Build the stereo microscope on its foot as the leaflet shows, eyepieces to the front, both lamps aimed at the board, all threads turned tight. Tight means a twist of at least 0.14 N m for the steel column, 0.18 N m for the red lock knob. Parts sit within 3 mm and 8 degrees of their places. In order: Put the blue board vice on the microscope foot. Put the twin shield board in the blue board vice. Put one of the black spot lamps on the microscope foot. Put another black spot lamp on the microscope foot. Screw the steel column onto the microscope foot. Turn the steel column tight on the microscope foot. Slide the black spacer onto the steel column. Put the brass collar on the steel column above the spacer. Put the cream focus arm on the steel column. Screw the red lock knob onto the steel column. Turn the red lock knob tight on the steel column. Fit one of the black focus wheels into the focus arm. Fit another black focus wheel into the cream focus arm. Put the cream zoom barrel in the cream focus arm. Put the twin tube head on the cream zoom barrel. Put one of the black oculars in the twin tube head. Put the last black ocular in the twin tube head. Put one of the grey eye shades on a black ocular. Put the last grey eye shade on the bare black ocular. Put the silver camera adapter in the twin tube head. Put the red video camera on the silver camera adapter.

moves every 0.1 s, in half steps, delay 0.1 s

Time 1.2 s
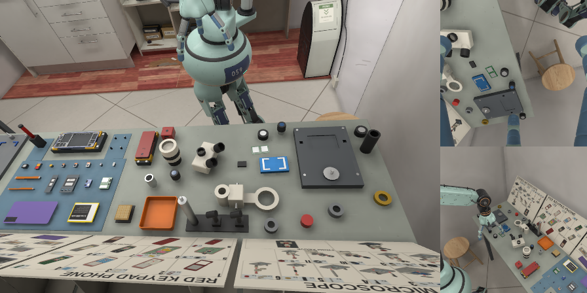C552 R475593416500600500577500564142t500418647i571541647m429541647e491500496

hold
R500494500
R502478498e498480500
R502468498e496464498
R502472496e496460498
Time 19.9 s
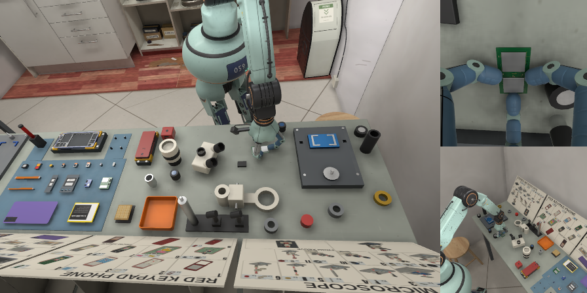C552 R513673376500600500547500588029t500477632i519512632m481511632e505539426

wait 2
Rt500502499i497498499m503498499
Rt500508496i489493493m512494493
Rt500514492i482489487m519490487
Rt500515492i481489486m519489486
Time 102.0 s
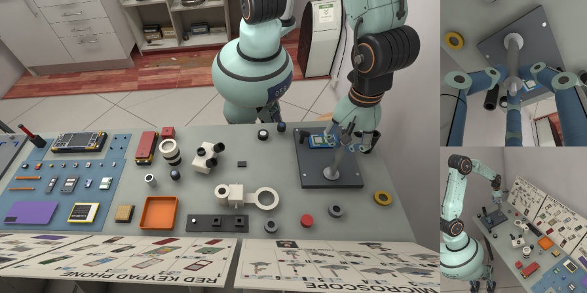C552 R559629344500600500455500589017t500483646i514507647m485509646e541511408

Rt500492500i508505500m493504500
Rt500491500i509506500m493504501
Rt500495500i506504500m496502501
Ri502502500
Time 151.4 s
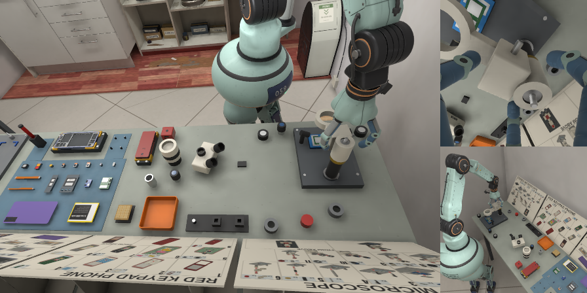C552 R560630350500600501499501400082t500451646i543525646m457525646e541509411

hold
R500472500t500512500i490494500m510494500
R498446500500498502500i489494500
R496444496500496502500t500512500i490494500m510494500
R494456486500488500500t500505500i495497500m504498500
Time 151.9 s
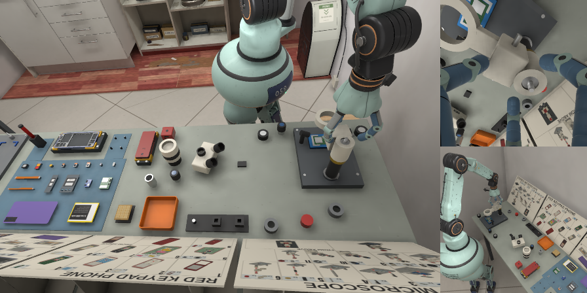C552 R560623350499600501500501400063t500461647i535520646m465520647e540507414

R484474462500468500500t500505500i496498500m504498500
R474490442500450500500i496498500m504498500
R470504436500440500500t500504499i495498499m505497499
R470508440500434500500t500511496i486492495m514492495
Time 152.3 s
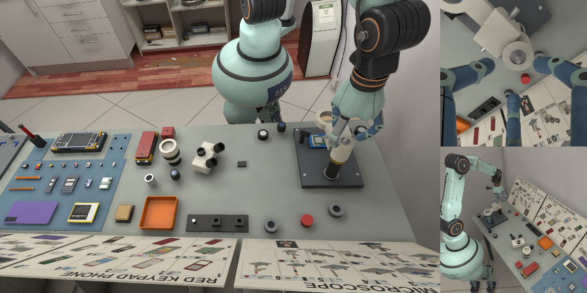C552 R556618341499600501527501404051t500467647i529517646m471517646e538507413

R472514446500432500500t500503499i496498499m504498499
R474520450500432500500t500497502i503501502m497501502
R474526454500432500500
R474532458498432500500
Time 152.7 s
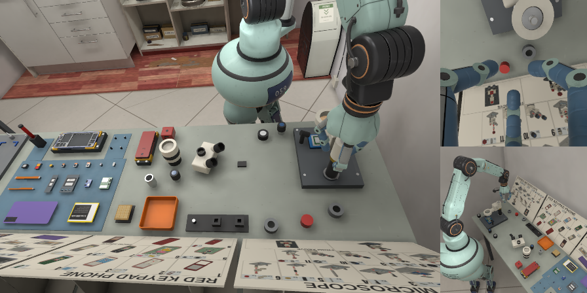C552 R549622329499600501571501430043t500470646i525514646m475514646e537513403

R474536460498432498500t500499500m499501500
R476538464500432500500
R476544466500434500500
R476548466498434500500
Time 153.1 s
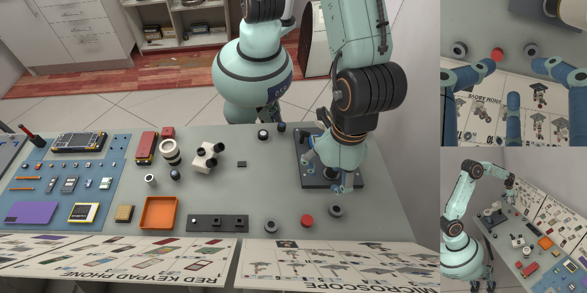C552 R544630321499600501597501475047t500468647i528515647m473516647e535520395

R476556466498432500500
R478564468498432500500
R478576468498438500500
R478584472498448500500
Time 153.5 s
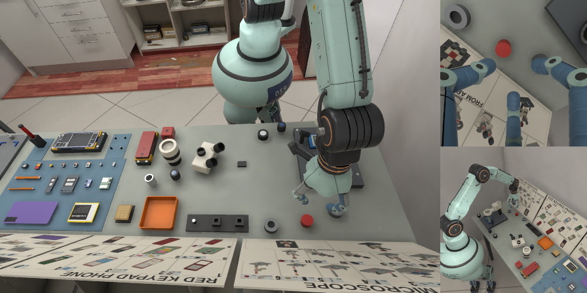C552 R538643314500600501597500525047t500468647i528516647m472516647e533530386

R486576484500468500500
R496556494500488500500
R500528498498498500500
R500508502
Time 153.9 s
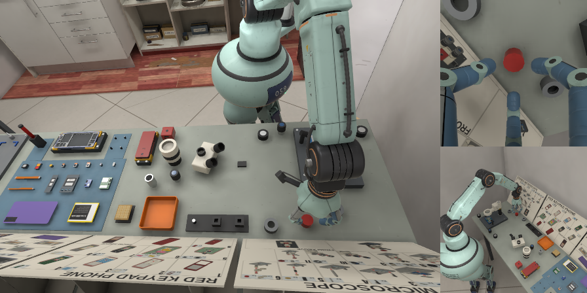C552 R536658311500600501590500544047t500468647i528516647m472516647e532540379

R500500502
hold
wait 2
R498508500
R496518502
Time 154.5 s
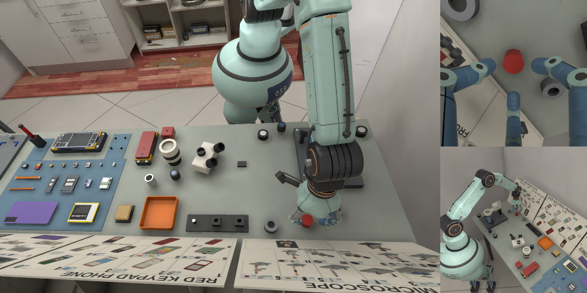C552 R536658311500600500590500544047t500468647i528516647m472516647e532541378

R496528502
R498534500
R500532500
R502526500
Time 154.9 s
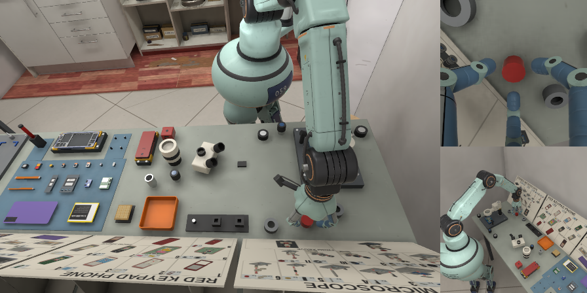C552 R535664311500600501590500544047t500468647i528516647m472516647e532544377

R500518500
R500510500
R500504500
hold
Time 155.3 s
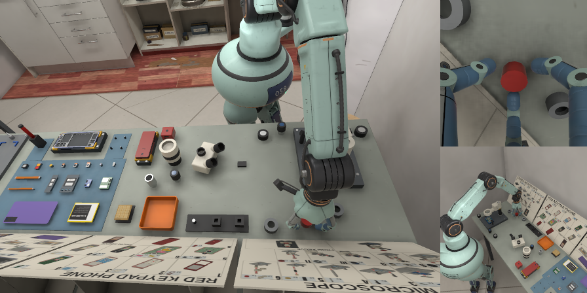C552 R535668311500600500590500544047t500468647i528516647m472516647e532546375

hold
Rt500505500i495497500m504498500
hold
Rt500505500i495497500m504498500
Rt500505500i495497500m504498500
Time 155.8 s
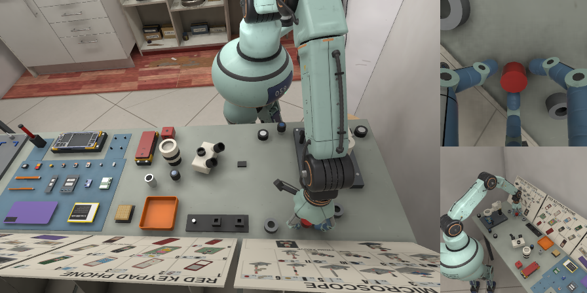C552 R535668311500600500590500544040t500472647i525514647m475514647e532547375

Rt500505500i495497500m504498500
Rt500505500i495497500m504497500
Rt500505500i495497500m504497500
Rt500501500i497499499m501499500
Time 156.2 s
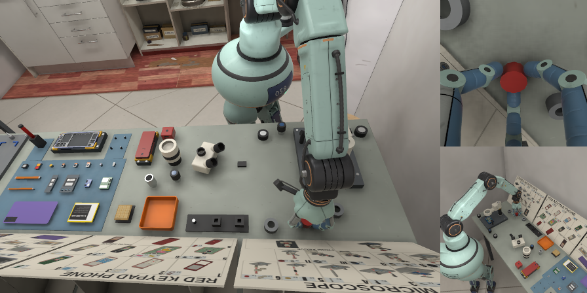C552 R535668311500600500590500544030t500478647i519511647m479512647e532546375

Rt500506497i492496495m507496496
R500502500t500511495i486492492m514492493
Rt500514494i483490491m517491491
Rt500513494i485491492
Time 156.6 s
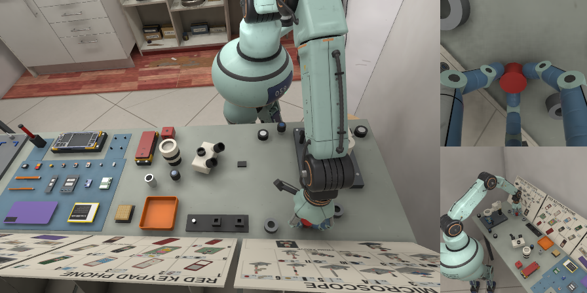C552 R535668311500600500590500544026t500479647i517510646m480511646e532547375

hold
hold
R500478500500498500500
R502452504500496500500
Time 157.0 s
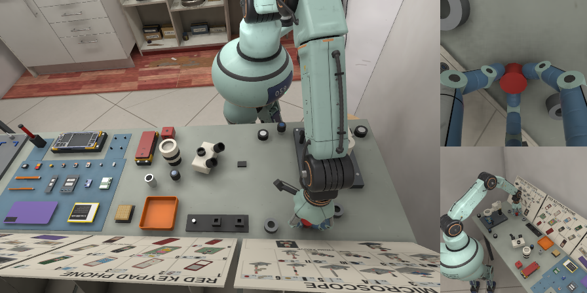C552 R535668311500600500590500544026t500480646i517510646m480511646e532547375

R508426514500490500500
R516410524500482500500
R524406534500472500500
R528410540500464500500
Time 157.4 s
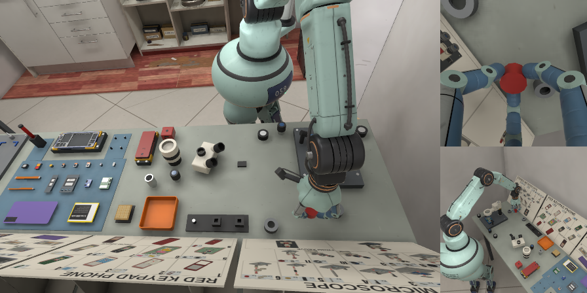C552 R537653314500600500586500551026t500480646i517510646m480511646e533535382

R532410544500456500500
R536410550502450500500
R538416554502448500500
R540420556500446500500
